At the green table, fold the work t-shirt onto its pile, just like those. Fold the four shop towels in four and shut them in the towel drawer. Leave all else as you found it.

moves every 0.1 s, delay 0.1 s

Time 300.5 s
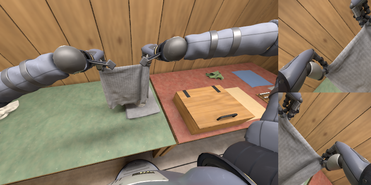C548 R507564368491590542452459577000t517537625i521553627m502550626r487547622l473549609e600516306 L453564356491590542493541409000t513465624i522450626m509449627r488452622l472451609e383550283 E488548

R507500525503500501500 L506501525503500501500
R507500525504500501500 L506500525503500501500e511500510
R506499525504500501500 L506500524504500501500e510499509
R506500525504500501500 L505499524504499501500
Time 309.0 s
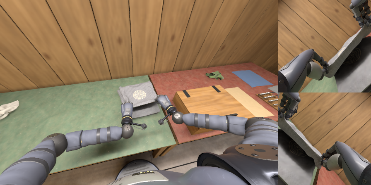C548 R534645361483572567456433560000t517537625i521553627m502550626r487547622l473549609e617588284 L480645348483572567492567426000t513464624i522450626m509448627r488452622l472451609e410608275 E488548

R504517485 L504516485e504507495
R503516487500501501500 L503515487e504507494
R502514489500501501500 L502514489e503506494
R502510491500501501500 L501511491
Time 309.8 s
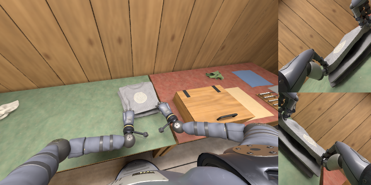C548 R535654354483572567459433561000t517537625i521553627m502550626r487547622l473549609e616592281 L482654340483572567492567426000t513464624i522450626m509449627r488452622l472451609e412612272 E488548

hold
hold
hold
R501500500
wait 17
R501502497 L501502497
R502504494 L501504494
R502505493 L502505493
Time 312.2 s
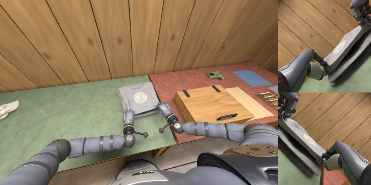C548 R536655353483572567459433561000t517537625i521553627m502550626r487547622l473549609e617592280 L482655339483572567492567426000t513464624i522450626m509449627r488452622l472451609e413613271 E488548

R502504493e500499501 L502505493
R502504494 L502505493
R503504495 L502505493
R502503496
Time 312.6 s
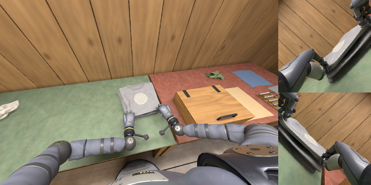C548 R536656351483572567459433561000t517537625i521553627m502550626r487547622l473549609e617592280 L483656337483572567492567426001t514465624i522449626m509449627r488452622l472451609e413614270 E488548

hold
hold
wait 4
Lt505468486m496513493
Rt501525489i499485494m502496497r500505500l499505501 Lt504477491i498513494m496507495r499496500l499496501
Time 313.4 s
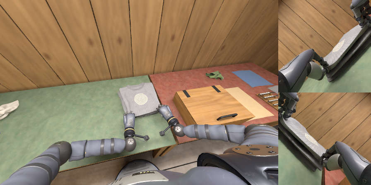C548 R537657350483572567459433561000t517537625i521553627m502550626r487547622l473549609e617592280 L483657337483572568492567427001t514465624i522449626m509449627r488452622l472451609e413614270 E488548

Rt499505496i500502499m501508499r500509500l498510501 Lt502494498i499498499m497496498r500491500l499488501
Rt497491499i499510499m500517501r500521502l499517501 Lt502507500i500487499m498488499r499480502l500481501
Rt497488500i498513499m501515500r500515501l500516500 Lt502510501i500486499m498488499r500486500l500487500
Rt498487501i499513498m501511500r500510499l501509499 Lt501511501i500487499m498487499r500490499l501495499
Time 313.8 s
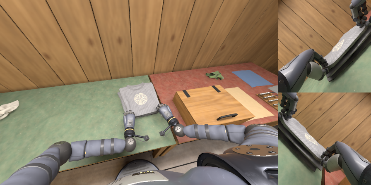C548 R537657350483572567459433562009t516536623i521559626m503561626r487561623l471562610e617592280 L483657336483572567492567426011t515466623i521441626m505441626r487439623l471437611e413614270 E488548

Rt499494501i500506499m501503499l501504499 L500500500t500505501i500494500m499494500l501497499
Ri500501500 Lt500501500i500499500m500498500
Rt500501500i500498501 Li500502500
Lt500499500
Lm500501500
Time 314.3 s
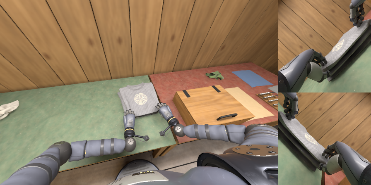C548 R537657350483572567459433561024t515527624i521566626m504567625r487567621l472568609e617592280 L483657336483572567492567426024t515473624i521433625m504434626r487433621l472431609e413614269 E488548

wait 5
R501499497498500500500 L500499497498500499500
R502498493495500499500 L501498493496500499500
R503497489493500498500 L501497489493500498500
R504497488491500498500 L500496487491500498500
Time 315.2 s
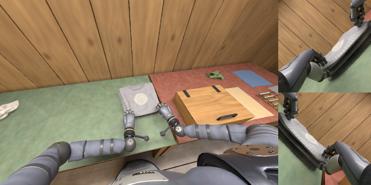C548 R537656348484575564458436565024t515527624i521566626m504567625r487567621l472568609e619590279 L483657334484575564493564423024t515473624i521433625m504434626r487433621l472431609e412614268 E488548

R505496488490500497500 L499495487490500497500e493496500
R505494490490500497500 L499495488490500497500
R506493492490500497500 L498494490490500498500
R507493494490500498500 L497492491490500498500
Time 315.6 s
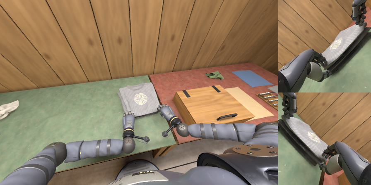C548 R539655344486583554457446572024t515527624i521566626m504567625r487567621l472568609e621585279 L483655329487583554495554416024t515473624i521433625m504434626r487433621l472431609e410613268 E488548

R506491496490500498500 L496490493490500497500
R506490498490500497500 L494490495490500497500
R506489501490499497500 L492490498490501498500
R506489503490499497500 L489489499490501498500
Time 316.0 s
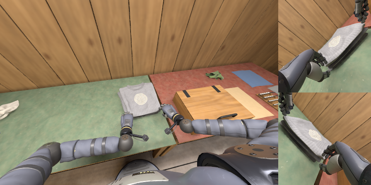C548 R542652341490590541455459579024t515527624i521566626m504567625r487567621l472568609e624578279 L482652326490590541497541409024t515473624i521433625m504434626r487433621l472431609e406611268 E488548

R506488503490499497500 L488488499490501498500e484486505
R505488502491499497500 L488487498491502498500
R505488502492498498500 L488487498492502498500
R505488502493498498500 L487488498492502498500
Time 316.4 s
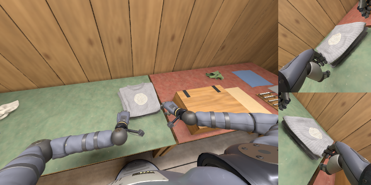C548 R545647342493596527452474583024t515527624i521566626m504567625r487567621l472568609e627569280 L476646324494596527495527404024t515473624i521433625m504434626r487433621l472431609e398604269 E488548

R505488503493498498500 L487489498493502499500
R504489503494498498500 L487489499494503500500
R504490502495498498500 L489490499495503500500
R504491501496499499500 L490491499496502499500
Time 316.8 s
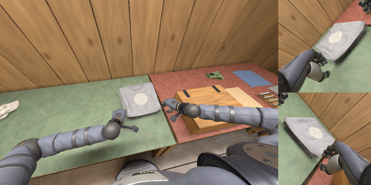C548 R547642343495598518449482584024t515527624i521566626m504567625r487567621l472568609e627566280 L472642323496598518492518402024t515473624i521433625m504434626r487433621l472431609e393601269 E488548

R503493501497499499500 L493493498497501499500
R501495501 L494496499498501500500
L497498499
L499499500
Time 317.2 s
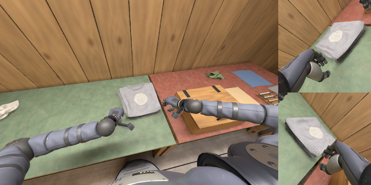C548 R548639343497599514447486584024t515527624i521566626m504567625r487567621l472568609e628563280 L468639323497599514490514401024t515473624i521433625m504434626r487433621l472431609e389597268 E488548

hold
hold
R499495507499501500500t500496500i500505500m500504500r500505500l500505500 L494496506499499500500t500504500i500496500m500496500r500495500l500495500
R498490516498502500500t500487500i500513500m500513500r501511500l500513500 L486492513499498499500t500513500i500488500m500487500r501489500l500488500
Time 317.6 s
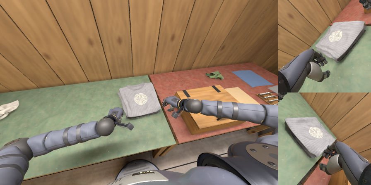C548 R548639343497599514447487584024t515527624i521566626m504567625r487567621l472569609e628563280 L468639323497599513490513401024t515473624i521433625m504434626r487433621l472431609e389597268 E488548

R497484525498504501500t500479500i500521499m500519500r501518500l499521500 L479488521499497499500t500521500i500480500m500485500r501482500l499480500e488484501
R496482530498505501500t500481500i500518499m500517500r501515501l501516500 L475486526498496498500t500519500i500482500m500481500r501485501l501484500e487481502
R495481534498505500500i500511500m500511500r500513500 L473484530498495498500r500487500e488481502
R495483536498505500500l501503499 L474486530498495498500i500495500l501496499e491484502
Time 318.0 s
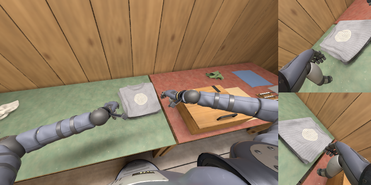C548 R546632356497599510453489588067t515506624i521588625m504587625r488586622l473589609e625564287 L458633334498599511496511401067t515494625i521412625m504413626r488414622l473411609e384589269 E488548

R495485538498506500500 L476488532498496499500
R495488539498506500500 L479490535498496499500
R495491540498506500500e482502526 L482492537499495499500
R495494541498506500500 L486495538499495499500
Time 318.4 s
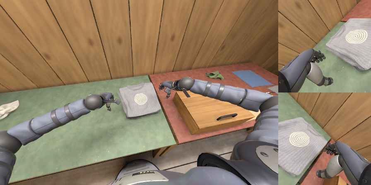C548 R544627370497600508460492591070t515504624i521589626m504589625r488590622l472592608e620566294 L449629346499600508502508400070t515496624i521411625m504411626r488410622l473408608e383585271 E488548

R495497542498506499500 L489497539498495500500
R495499542498507499500 L491499540498495500500e516494521
R495502542499507499500 L492501540498495500500e518493522
R495503542499506499500 L493501540498495500500
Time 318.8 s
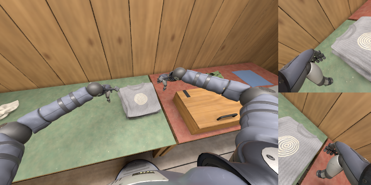C548 R542626390499600504469496595070t515504624i521589626m504589625r488590622l472592608e607568308 L444628365500600504510504401070t515496624i521411625m504410626r488410622l473408608e390582281 E488548

R495505541498505499500 L494502539498495500500
R496506540498505499500 L494503538499495500500
R496507537499505500500 L495503535499496500500
R496507531500505500500 L495503530499497500500
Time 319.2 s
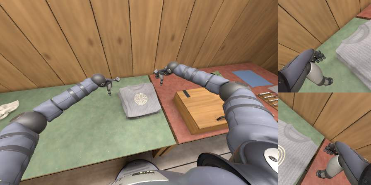C548 R541628405500600501476499597070t515504624i521589626m504589625r488590622l472592608e597570316 L442629379500600501516501401070t515496624i521411625m504410626r488410622l472408608e397581287 E488548

R497506523500504499500 L497503522499497500500
R499504516 L498502515
R500502508500501500500 L499501508
hold
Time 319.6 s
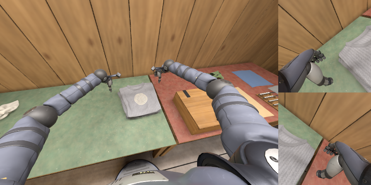C548 R540631414500600500480500598070t515504624i521589626m504589625r488590622l472592608e585571322 L441631388500600499519500402070t515496624i521411625m504410626r488410622l473408608e406580293 E488548

hold
hold
R500500500
R500504500e500502501 L500504500e498502500
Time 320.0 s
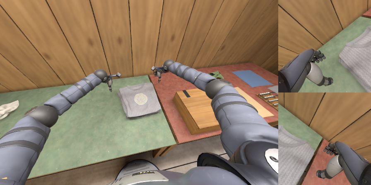C548 R539631414500600500480500598070t515504624i521589626m504589625r488590622l472592608e585571322 L441631388500600500519500402070t515496624i521411625m504410626r488410622l473408608e406580294 E488548

R500512500e500509501 L500512500e498509500
R500520500e500518500 L500520500e499518500
R500525500e499524500 L500525500e500524499
R500528500e499525500 L500527500e501525499
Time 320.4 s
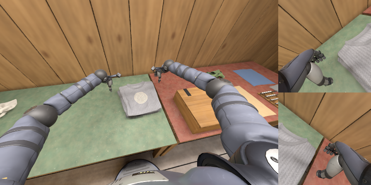C548 R539631414500600500480500598070t515504624i521589626m504589625r488590622l472592608e585571322 L441632388500600500519500402070t515496624i521411625m504410626r488410622l473408608e406580294 E488548

R500524500e499523500 L500523500e500523500
R500521500e500522500 L500521500e500522500
R500521500e500522500 L500522499e500522500
R500521500e500521500 L500522499e500522500
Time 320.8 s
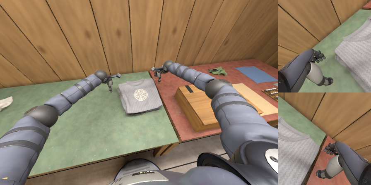C548 R540632414500600500480500598070t515504624i521589626m504589625r488590622l472592608e585570322 L441632388500600500519500402070t515496624i521411625m504410626r488410622l473408608e406579294 E488548

R499517499e501519500 L500517500e499519500
R499508499e502513500 L500508500e498513501
L500501500
R501499500
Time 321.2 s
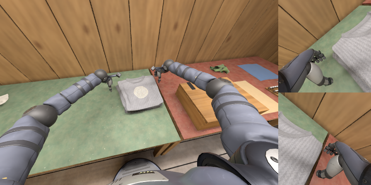C548 R539630414500600500480500598070t515504624i521589626m504589625r488590622l472592608e585570322 L441630388500600500519500402070t515496624i521411625m504410626r488410622l473408608e405579294 E488548

hold
hold
R500503500 L500504499
R500504499 L500508498
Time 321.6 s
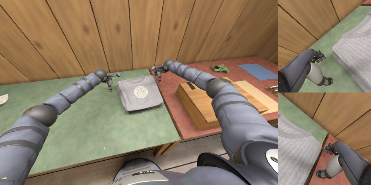C548 R540630414500600500480500598070t515504624i521589626m504589625r488590622l472592608e585570322 L441630388500600500519500402070t515496624i521411625m504410626r488410622l473408608e405579294 E488548

R500506499 L500511497
R500507499 L500513497
R500508499 L501515497
R499508499 L502515497
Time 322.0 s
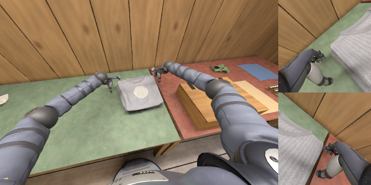C548 R540633414500600500480500598070t515504624i521589626m504589625r488590622l472592608e585571322 L441635387500600500520500402070t515496624i521411625m504410626r488410622l473408608e405581293 E488548

R499509499 L502515496
R499509499 L502515496500500499500
R499507498 L503513497
R498506498 L505511499
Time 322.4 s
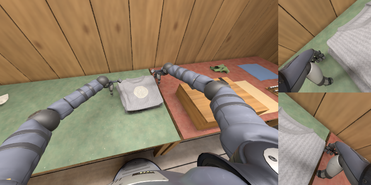C548 R539637414500600500480500598070t515504624i521589626m504589625r488590622l472592608e584573322 L442641386500600500520500402070t515496624i521411625m504410626r488410622l473408608e406584292 E488548

R496503499 L510507500
R493501499 L514502502
R492500498 L515499503
R492500498 L514498503
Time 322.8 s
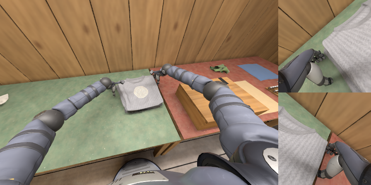C548 R537638413500600500480500598070t515504624i521589626m504589625r488590622l472592608e583574322 L447644386501600500520500402070t515496624i521411625m504410626r488410622l473408608e410586293 E488548

R492500498 L514496503
R491500498 L513494503
R491500498 L513492502e507494506
R492500498 L511491502
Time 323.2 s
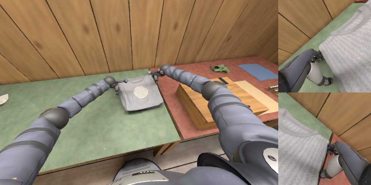C548 R533638412500600500480500598070t515504624i521589626m504589625r488590622l472592608e582574322 L452642387501600500520500402070t515496624i521411625m504410626r488410622l473408608e413586294 E488548

R492500498 L512492502
R491501498 L513493502
R489501498 L514495502
R489501498 L515497503
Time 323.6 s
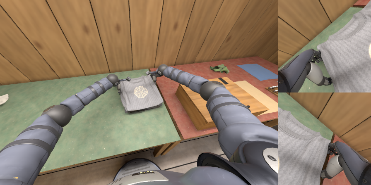C548 R530638412500600500481500598070t514504624i520589626m504589625r488590622l472592608e580575323 L458639388500600500520500402070t515496624i520411625m504410626r488410622l473408608e417584297 E488548

R487501497 L515499503
R485501497t503500501i503501500 L517499503i504500500
R485501497t505500501i505501500 L517498502
R485501497t507500501i504501500 L517498502
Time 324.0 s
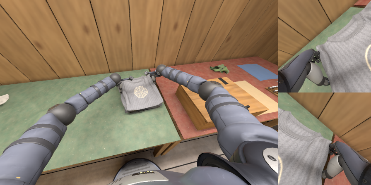C547 R529638412501600500482500598069t509505624i516589625m504589625r488590622l472592608e579575324 L460639389499600499523500403070t513496624i515412625m503410626r488410622l473408608e421583299 E488548

R485501497t509499500i505501500 L517499502i508499501
Rt507501500i506499500m500499500r500494500l500495501 L516499502501504498500t503500500i509499501
Rt507506501i506496501m501497500 Li510499501
Rt506507501i505495501m501496500r500494500l500495500 Lt504500500i511499500
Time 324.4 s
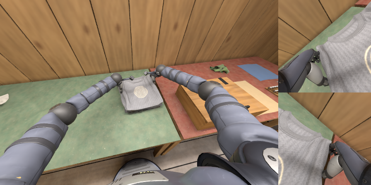C547 R529638412502600500483500598069t509505624i516590625m503589625r488587622l473588609e579575324 L460639390498600500524500403070t513496624i514411625m503410626r488410622l473408608e421583299 E488548

Rt507505501i505496501 Li512500500
Rt507503501i505497501m500498500 Lt505500500i513500500
Rt507501500m500499500 Li513501501
R486501497500497502500t507500500i506498500 Lt505500500i513501501
R486501497m501500500 Li513502501
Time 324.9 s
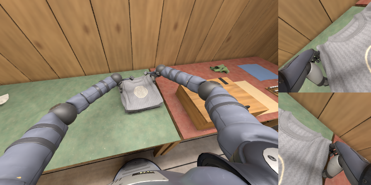C547 R529638412502600500483500599066t508507624i515590625m503587625r488583622l473585609e579575324 L460639390498600500524500403071t514495624i517410625m503410626r488410622l473408608e422583299 E488548

Rm501499500r500499500l500499500 Li515502501
Rt507501501i506497501r500498500l500498500 Li515503501
Rm501498500 Lt504500500i515503500
Li515503500
Lt504500501i515503500
Rt507500501 Lt503500501i515503500
Li515503500
hold
Lt501499500i507502500r500505500l500505501
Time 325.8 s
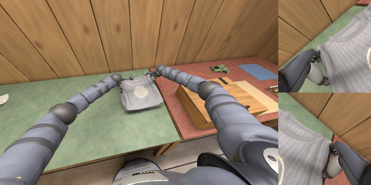C547 R529638412502600500484500599066t508506624i515589625m503586625r488581622l473583609e579575324 L459639390498600500525500403070t516496625i520412625m504410626r488410622l473408608e422583299 E488548

Lt500494500i503503500m500502499r500506500l500506501
Lt500490500i501505501m500503500
Li503505501
Lt502495500m501502500r500502500l500502500
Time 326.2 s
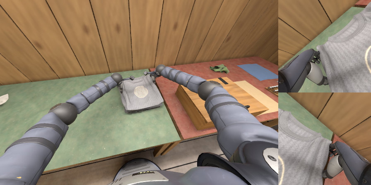C547 R529638412502600500483500599066t507506624i515589625m503586625r488581622l473583609e578575324 L460639390498600500524500403065t513492625i515412625m503412625r488416622l473414609e422583299 E488548

Lt502499500i506504500m501502500r500503500
Lt502501500l500502500
R488501497 L510500499t502501500
R492501498 L506500498r500501500l500501500
R495501498 L502500498t502501500r500501500l500501500
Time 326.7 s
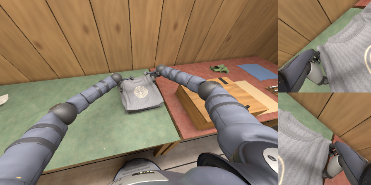C548 R529638412502600500483500599066t507506624i515589625m503586625r488581622l473583609e579575323 L460638390499600500523500403063t513491625i515413625m503413625r488419622l473417609e421583299 E488548

R499500499 L499500498
R499500499 L499500498r500501500
Lm500501500
hold
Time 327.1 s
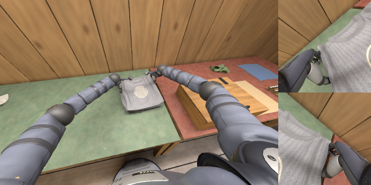C548 R530638412501600500481500598066t512506624i519589625m504585625r488581622l473583609e580575323 L459638389500600500521500402063t515492625i519414625m504414625r488420622l473418609e419583298 E488548

L502501499l500501500
hold
Lr500501500
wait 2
R498499499e500496501 L501499498
R499497499 L500497498
R500494499 L500495499
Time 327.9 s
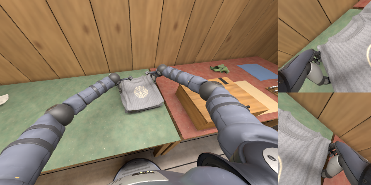C548 R530638412500600500481500598066t512506624i519589625m504585625r488581622l473583609e580575323 L459638389500600500521500402063t515492625i519414625m504414625r488421622l473419609e418584297 E488548

R499491499 L500492499
R498492499 L502493500
R496495499t501500500 L504496501t500504500i500495500m500496500r500490500l500492500
R496498499 L505498501i500495500
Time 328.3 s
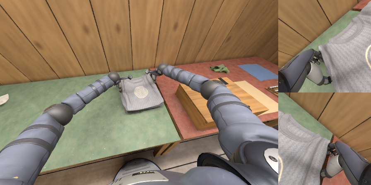C548 R529635412500600500480500598065t514506625i521587626m504585625r488581622l473583609e581573323 L459635389500600500520500402062t515492625i521416625m504414625r488421622l473419609e418583298 E488548

R496499499 L504499501
R497500499 Ll500497499
L501500500
hold
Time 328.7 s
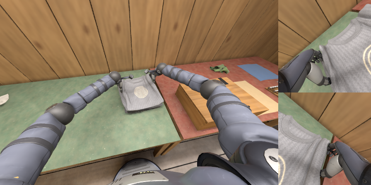C548 R528635411500600500480500598064t515506625i521587626m504585625r488581622l473583609e580573323 L461635389500600500520500402069t514495625i521411625m504411625r488411622l472411609e419582298 E488548

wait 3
L501500500
R496500499 L504500500
R493500499 L507500501
L505500501
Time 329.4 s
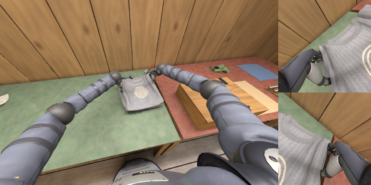C548 R527635411500600500480500598064t515506625i521587626m504585625r488581622l473583609e579573324 L462635389500600500520500402070t514496625i521411625m504411625r488411622l472410609e420583299 E488548

hold
R500500500
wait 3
R497500499 L503500501
R493500498 L507500501
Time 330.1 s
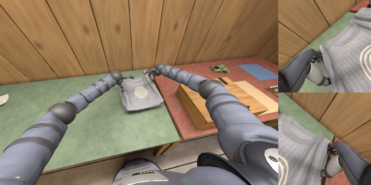C548 R526635411500600500480500598064t515506625i521586626m504585625r488581622l473583609e579573324 L463635389500600500520500402070t514496625i521411625m504411625r488411622l472410609e421582299 E488548

R491500498 L509499502
R492500498 L507500502t501500500
L504500501
hold
